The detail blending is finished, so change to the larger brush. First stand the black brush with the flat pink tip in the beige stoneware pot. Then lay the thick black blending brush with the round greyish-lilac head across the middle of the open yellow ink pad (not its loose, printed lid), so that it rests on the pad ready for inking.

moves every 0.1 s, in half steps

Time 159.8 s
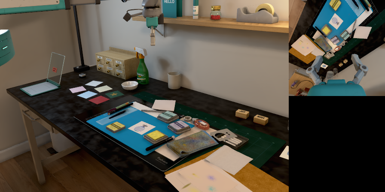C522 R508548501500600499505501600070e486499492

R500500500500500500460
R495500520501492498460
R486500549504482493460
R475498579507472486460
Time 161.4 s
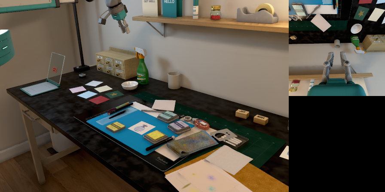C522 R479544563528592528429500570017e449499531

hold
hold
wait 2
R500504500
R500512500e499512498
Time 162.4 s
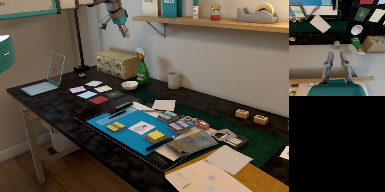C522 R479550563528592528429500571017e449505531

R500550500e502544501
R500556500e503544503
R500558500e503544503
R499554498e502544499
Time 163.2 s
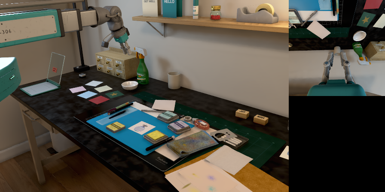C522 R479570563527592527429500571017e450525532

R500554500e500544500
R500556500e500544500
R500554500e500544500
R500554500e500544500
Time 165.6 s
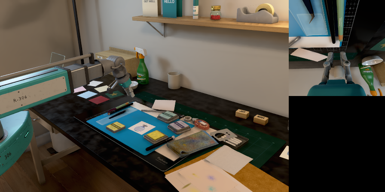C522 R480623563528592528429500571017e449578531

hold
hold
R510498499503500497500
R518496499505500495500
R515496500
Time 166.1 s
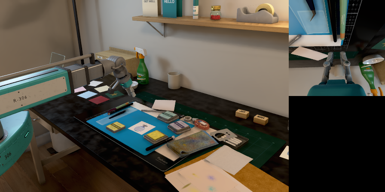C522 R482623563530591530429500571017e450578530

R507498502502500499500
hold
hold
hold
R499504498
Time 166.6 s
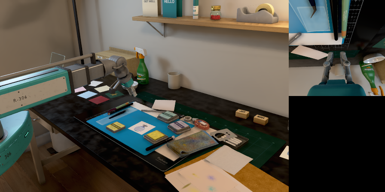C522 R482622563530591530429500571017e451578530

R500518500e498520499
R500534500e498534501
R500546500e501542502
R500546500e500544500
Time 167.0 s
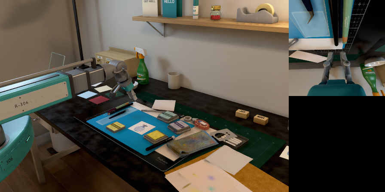C522 R482629563530590530429500571017e451584530

R500536500e498538501
R500518500e498520499
hold
hold
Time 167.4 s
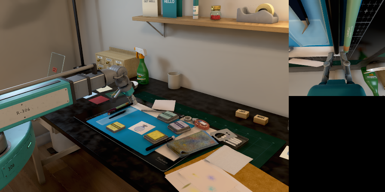C522 R482633563530590530429500571017e451589530

hold
hold
R503500497
R509500494
R509500494
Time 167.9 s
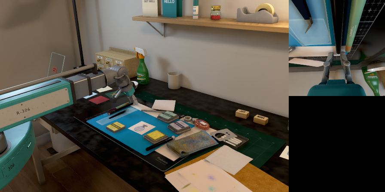C522 R484633562530590530429500571017e452589530

R504500493
R494500487
R484500479
R468500467
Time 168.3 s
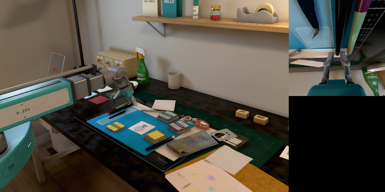C522 R481633559530590530429500571017e450589527

R457500456
R451500449
R451500449
R451500449
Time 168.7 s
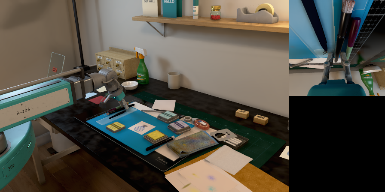C522 R471633548530590531429500571017e440589517

R454500452
R468500467
R483500482
hold
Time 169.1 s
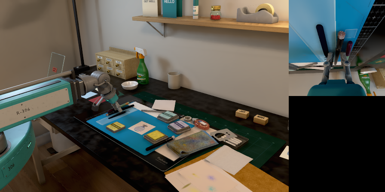C522 R464633542530590531429500571017e433589509

hold
R500500500500500500483
hold
hold
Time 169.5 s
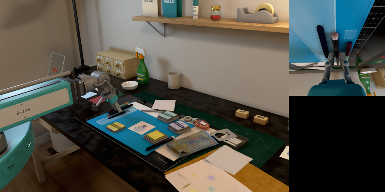C522 R464633542530590531429500571012e433589509

hold
hold
hold
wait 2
R500496500
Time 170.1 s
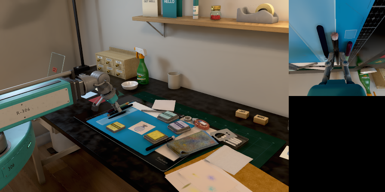C522 R464633542530590531429500571011e433589509

R500486500e498488501
R500472500e498472501
R500458500e498462499
R500446500e495456497
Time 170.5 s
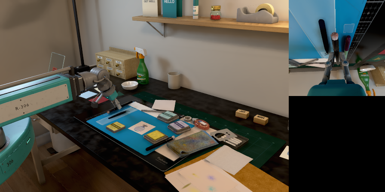C522 R464628542530590531429500571011e433584509

R500440500e495456495
R500442500e495456497
R500444500e498456499
R500446500e498456501
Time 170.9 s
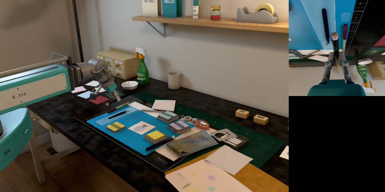C522 R464618542531590532429500571011e432574509

R500446500e498456501
R500446500e498456501
R500450500e500456500
R500462500e503460503
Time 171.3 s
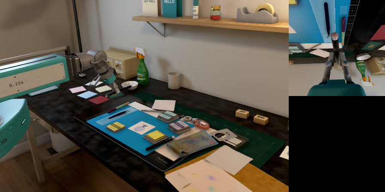C522 R464608542531590531429500571011e432564509

R500480500e503478503
hold
hold
R510498516507512504500
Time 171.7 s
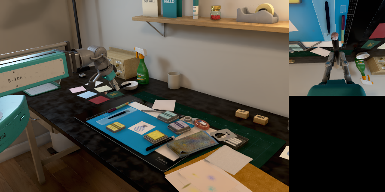C522 R464605542530590530429500571011e433561509

R521494534517526510500
R532492551523538515500
R539490560527544518500
R542490563530546521500
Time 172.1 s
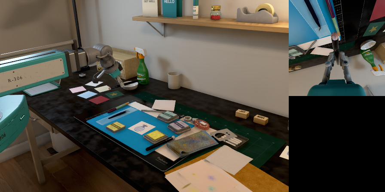C522 R471604552530588537451481585011e439561516

R544490563531546523500
R544490563531546525500
R544488563531544525500
R544486563531544525500
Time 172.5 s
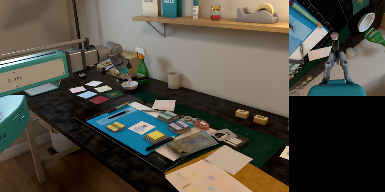C522 R481602566530583547487455588011e449561525

R545486560530544527500
R546486562531544529500
R547486562531542529500
R547484562531542529500
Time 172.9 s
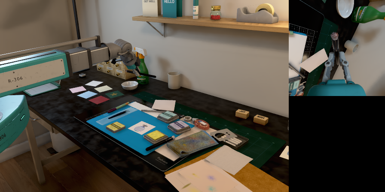C522 R491599579530577556525437574011e459561534

R549484561529542532500
R549484561529540532500
R551484561529540532500
R553482560530538534500
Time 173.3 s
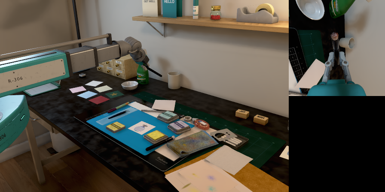C522 R502596592531571563560434545011e470561544

R556482562530538535500
R558482561530538535500
R558482561530538535500
R560482563530536535500
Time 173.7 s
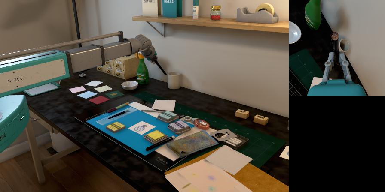C522 R515592606533564570584446510011e481561554

R564482564531536537500
R569482566531534537500
R569482566529532538500
R563486560525528531500
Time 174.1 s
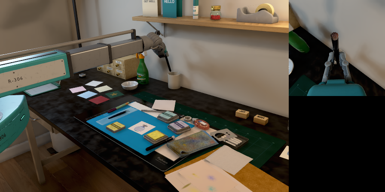C522 R530589620534557575594473477011e495561566

R554488548519522524500
R535492530512512515500
R519494516506506507500
R508496508
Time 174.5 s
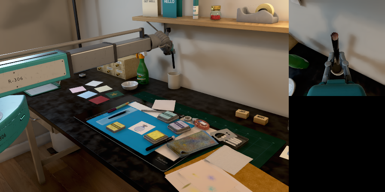C522 R539587627536553577593488465011e503561573

R503498503
R500500500500500500500
hold
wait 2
R500502500
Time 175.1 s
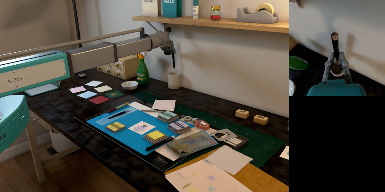C522 R539587627536553577593488464011e503561573

R500514500e500514500
R500530500e500530500
R500544500e501540502
R500554500e503544503
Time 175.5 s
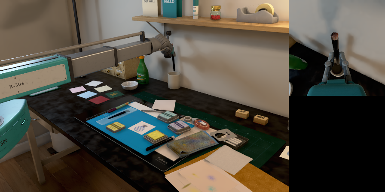C522 R539593627536553577593488464011e503567573

R500556500e503544503
R500554500e503544503
R500550500e501544502
R500550500e500544500
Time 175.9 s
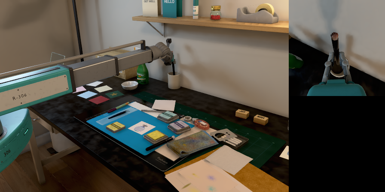C522 R539604627536555576593488465011e504577574

R500550500e501544502
R500544500e500544500
R500532500e499538496
hold
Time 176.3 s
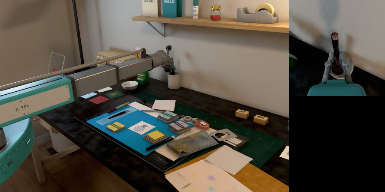C522 R539612628536553576593488464011e503586573

hold
R500498500
hold
hold
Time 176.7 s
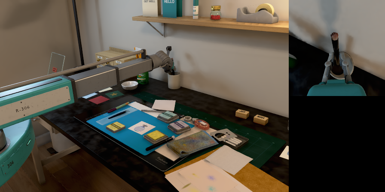C522 R539613628536553577593488464011e503587573

R492500500
R485500500
R488500501
R494500502500500500522
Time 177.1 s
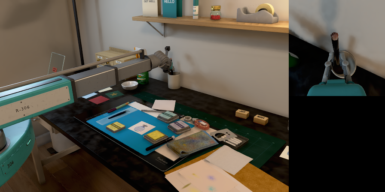C522 R537613628536553576593488464011e501587573

hold
hold
hold
hold
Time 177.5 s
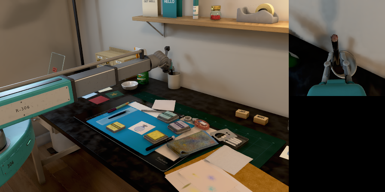C522 R537613628536553576593488465017e501587573

hold
hold
hold
hold
hold
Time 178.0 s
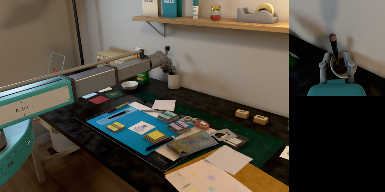C522 R537613628536553576593488465034e501587573

R500496500
R500484500e499484498
R499470498e499470498
R499466498e499466498
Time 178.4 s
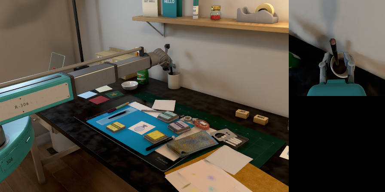C522 R537608628536553577593488465034e501583573

R500476500e500476500
hold
hold
hold
hold
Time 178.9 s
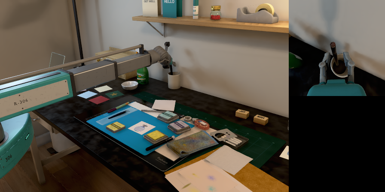C522 R537607628536553576593488465034e501581573

R495498489
R491498475
R485498460
R484500446
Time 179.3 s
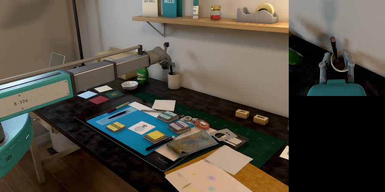C522 R535606623536553577593488464034e499581569

R485504429497502503500
R491508413495506503488
R500512405493508506500
R504514400491508506500
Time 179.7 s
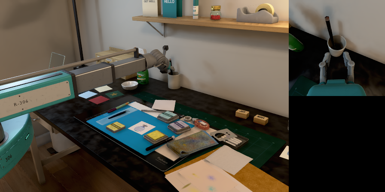C522 R533608605538556574592489462031e496581553

R506516399489508507500
R506516397489510507500
R506514399491510506500
R506514399492510508500
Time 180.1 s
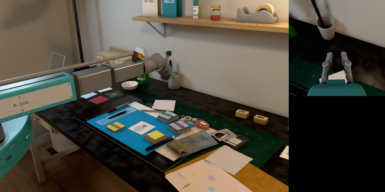C522 R534611583539563567589491456022e494581536

R506516397490510509500
R502516398489510507500
R498514399491510506500
R498514397491512506500
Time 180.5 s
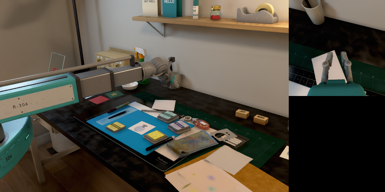C522 R534614560540569560586493450022e493581518

R496514398492512508500
R494514398492510508500
R493512396492510508500
R489512397491512506500
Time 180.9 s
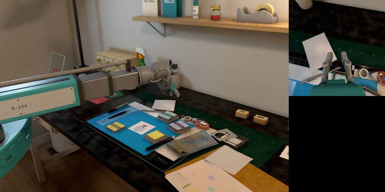C522 R532617538540575553582496443022e490581501

R485512398492512508500
R482512401492512508500
R480512400490512509500
R477512398490512509500
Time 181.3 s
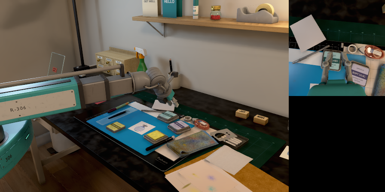C522 R528620516540580544577497436022e485580485

R475512399492512508500
R472512402492514508500
R468510403492514508500
R466510403492512508500
